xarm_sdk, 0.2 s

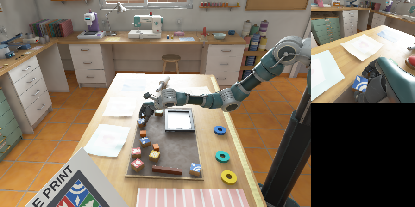R 364 -698 47, 41 -24 -88, -51 -86 0, 30, tips 15 16 124, 15 77 125, 6 44 74, -10 40 66, -21 39 59. Base. Camera 1010 -97 702, -66 -52 -54, -61 79 -2
arm.set_servo_cartesian([363.8, -698.0, 46.5, -179.7, -28.2, -30.7])
arm.set_gripper_position(262)
arm.move_thumb(15.2, 15.8, 124.0)
arm.move_index(15.0, 77.3, 125.2)
arm.move_middle(6.2, 43.5, 74.1)
arm.move_ring(-9.6, 40.5, 66.2)
arm.move_little(-21.3, 39.2, 59.1)
base.move(0.0, 0.0, 0.0)

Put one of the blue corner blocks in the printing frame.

arm.set_servo_cartesian([364.9, -698.6, 38.3, -179.7, -28.2, -30.7])
arm.set_gripper_position(201)
arm.move_thumb(15.2, 20.7, 124.0)
arm.move_index(15.0, 72.3, 125.2)
arm.move_middle(6.2, 43.3, 73.5)
arm.move_ring(-9.7, 40.5, 66.4)
arm.move_little(-21.0, 39.2, 59.2)
base.move(0.1, 0.0, 0.0)
